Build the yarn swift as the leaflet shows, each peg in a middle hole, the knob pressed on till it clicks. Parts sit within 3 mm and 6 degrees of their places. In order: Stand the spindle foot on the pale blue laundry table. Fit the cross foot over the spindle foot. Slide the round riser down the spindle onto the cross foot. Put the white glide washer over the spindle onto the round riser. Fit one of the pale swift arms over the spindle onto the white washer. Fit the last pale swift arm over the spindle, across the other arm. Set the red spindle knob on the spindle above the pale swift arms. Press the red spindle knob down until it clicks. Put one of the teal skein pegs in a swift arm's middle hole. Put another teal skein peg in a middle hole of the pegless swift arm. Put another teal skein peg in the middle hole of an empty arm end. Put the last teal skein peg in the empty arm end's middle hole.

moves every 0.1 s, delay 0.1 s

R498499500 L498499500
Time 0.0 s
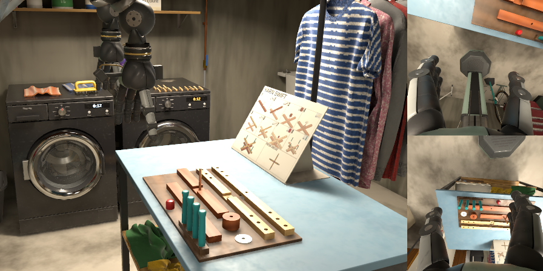C517 R468566486500600501449500586126t500425645i523574647m500574647r477574647e430473422 L434564575499600500551501414126t500576645i523426647m500426647r477426647e369475611

R498496500 L498496500
R498489500e501490502 L499489500e501491499
R498481501e502481503 L499481500e502483500
R498476501e501477503 L498477501e501478500
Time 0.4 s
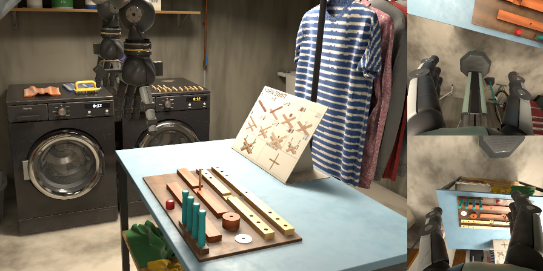C517 R468562486500600501449499586126t500425645i523574647m500574647r477574647e429472422 L434560575499600500551501414126t500576645i523426647m500426647r477426647e369473611

R498475500e500478502 L497476501e500479499
R499476500e500479502 L498476500e501479499
R499482500e503481502 L499482500e503482500
R499491500e504488502 L499492500e503489501
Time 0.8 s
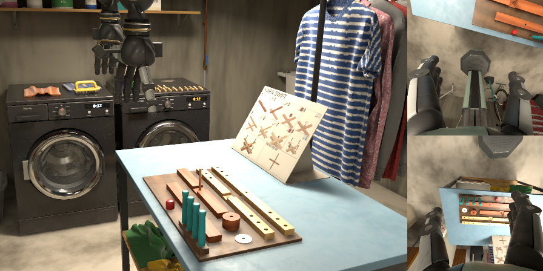C517 R468552486500600501449499586126t500425645i523574647m500574647r477574647e429462422 L434550575499600500551500414126t500576645i523426647m500426647r477426647e369464611

hold
hold
hold
hold
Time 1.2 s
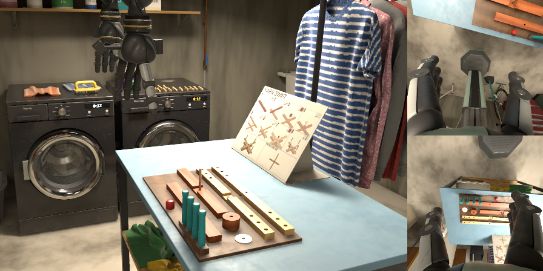C517 R468551486500600501449499586126t500425645i523574647m500574647r477574647e430459422 L434550575499600500551501414126t500576645i523426647m500426647r477426647e369461611

hold
B502496499
B506488496
B511477493
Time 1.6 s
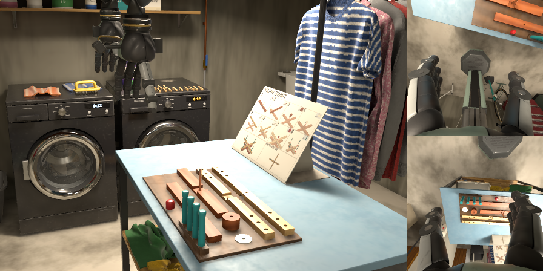C517 R468551485501600501450500586126t500425645i523574647m500574647r477574647e430459422 L434549575499600500551500414126t500576645i523426647m500426647r477426647e370461611

L503500497 B516468490
B520459487
B523451485
B526447484
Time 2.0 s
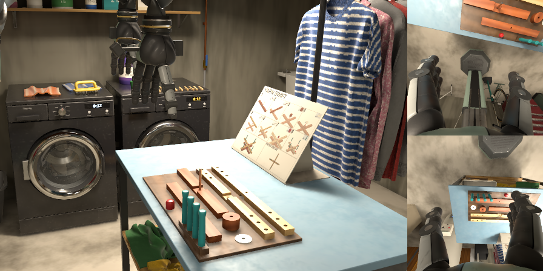C517 R485551468500600501453500588126t500425645i523574647m500574647r477574647e444459406 L455550559499600500547500412126t500576645i523426647m500426647r477426647e392461597

B527444483
B527442482
B528441482
B527445483
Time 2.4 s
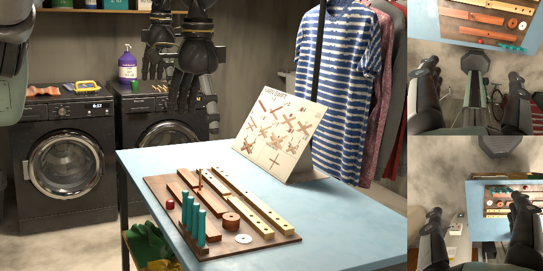C517 R503551447500600501457500590126t500425645i523574647m500574647r477574647e457459390 L477549539499600500543500410126t500576645i523426647m500426647r477426647e413461583

B525449484
B522453485
B518461488
B515470490
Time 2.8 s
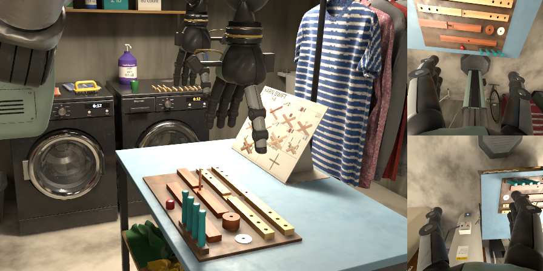C517 R521551425500600501462499592126t500425645i523574647m500574647r477574647e472459369 L500550518499600500539501408126t500576645i523426647m500426647r477426647e437461565

B510480493
B505490497
hold
hold
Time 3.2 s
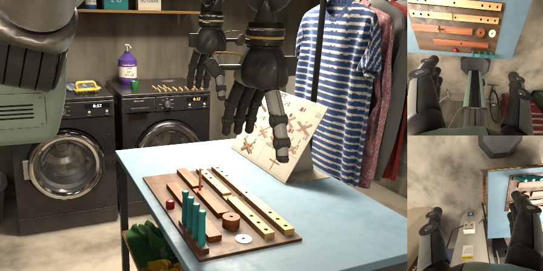C517 R526551417500600501463499593126t500425645i523574647m500574647r477574647e478459361 L506549511499600500537501407126t500576645i523426647m500426647r477426647e447461557

R498499501
hold
hold
hold
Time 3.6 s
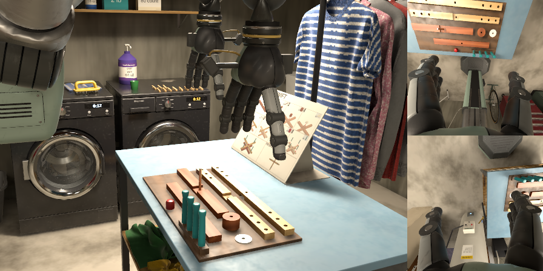C517 R525551418501600501463499593126t500425645i523574647m500574647r477574647e478459361 L506549512499600500537500407126t500576645i523426647m500426647r477426647e447461556

hold
hold
L497500502
L497505505500497500500t500496500i500504500m500504500r500504500
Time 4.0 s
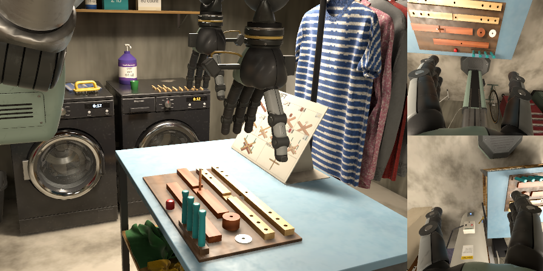C517 R526551418500600501463499593126t500425645i523574647m500574647r477574647e478459361 L506549511499600500537501407126t500576645i523426647m500426647r477426647e448461556

L498511510500493500500t500493500i500508500m500508500r500508500
L497518515500490500500t500490500i500510500m500510500r500510500
L496523520500487500500t500489500i500510500m500510500r500510500
L495525523500485500500t500490500i500510500m500510500r500510500
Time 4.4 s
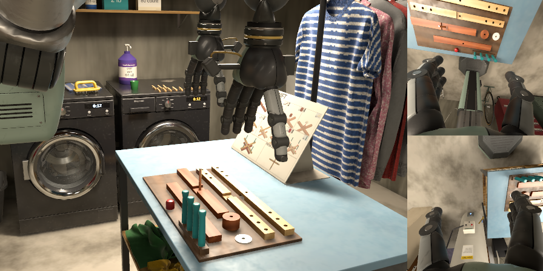C517 R526551418500600501463499593126t500425645i523574647m500574647r477574647e478459361 L505556516499600500548501412115t500568645i523435647m500435647r477435647e448464560

R498499501 L494526523500485499500t500492500i500511500m500511500r500511500
L494526523500484499500t500494500i500511500m500511500r500511500
L495526523500484500500t500494500i500511500m500511500r500511500
L495527523500484500500t500494500i500511500m500511500r500511500
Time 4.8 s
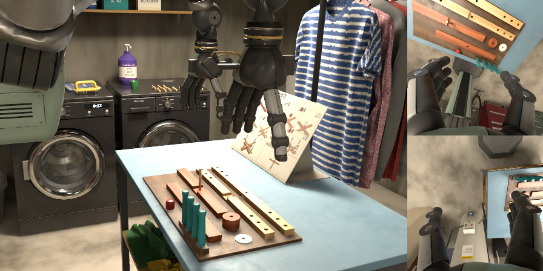C517 R526551418500600501463499593126t500425645i523574647m500574647r477574647e478459361 L504567526499600500567501426094t500559646i523448647m500448647r477448647e448471568

L495528524500484500500t500493499i500511500m500511500r500511500
L494527524500484500500t500492499i500511500m500511500r500511500
L495526523500485499500t500491500i500512500m500512500r500512500e497515512
L495526523501485499500t500490500i500512500m500512500r500512500
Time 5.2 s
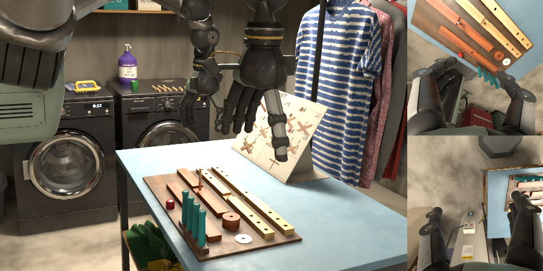C517 R526551418500600501463499593126t500425645i523574647m500574647r477574647e478459360 L503580536499600500583501445074t500551645i523460647m500460647r477460647e447480576

L495526523501484499500t500490500i500505500m500505500r500505500
L495527523500484500500t500490500i500505500m500505500r500505500
L495527523500484500500t500490500
L495527523500484499500t500489500
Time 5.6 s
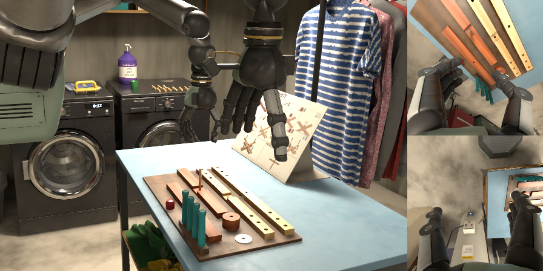C517 R526551418500600501463499593126t500425645i523574647m500574647r477574647e478459360 L501592546499600500594501466055t500541645i523468647m500468647r477468647e445487582

L495527523500484499500t500497499i500503499m500503499r500503499
L494527523500484500500t500489497i500507498m500507498r500507498
L495526523500485500500t500498500i500501500m500501500r500501500
L495526522501485499500t500497500i500501500m500501500r500501500
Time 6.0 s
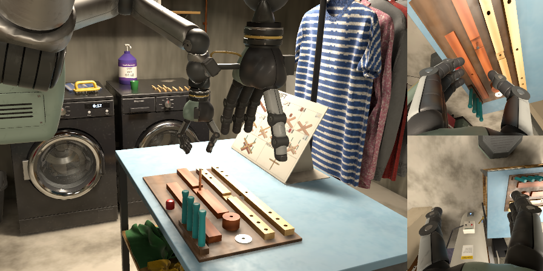C517 R526551418500600501463499593126t500425645i523574647m500574647r477574647e478459360 L500604557499600500600501490042t500532644i523473646m500473646r477473646e443495587

L496525522501484499500t500500501i500497501m500497501r500497501
L496524520500484500500
L495523519500484500500
L496521517500485499500
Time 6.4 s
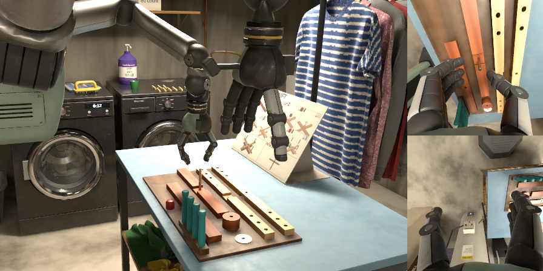C517 R526551418500600501463499593126t500425645i523574647m500574647r477574647e478459360 L499615566499600500599501514042t500531645i523472647m500472647r477472647e441503590

L496520516500486499500e496520505
L496519516500487500500e497519504
L496519515500490500500e498515503
L497518513501494499500
